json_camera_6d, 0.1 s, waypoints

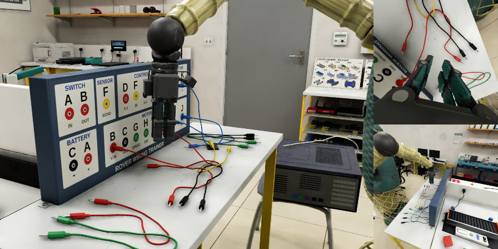R -59 19 864, -5 97 24, 22 25 -94, 24. Camera 1233, 1 -97 -25
{"arm": {"position": [-0.059, 0.019, 0.864], "rotation": [0.974, -0.011, 0.225, 0.220, 0.248, -0.943], "gripper": 0.024}}

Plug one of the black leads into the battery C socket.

{"arm": {"position": [-0.046, 0.026, 0.857], "rotation": [0.917, -0.066, 0.394, 0.398, 0.230, -0.888], "gripper": 0.024}}
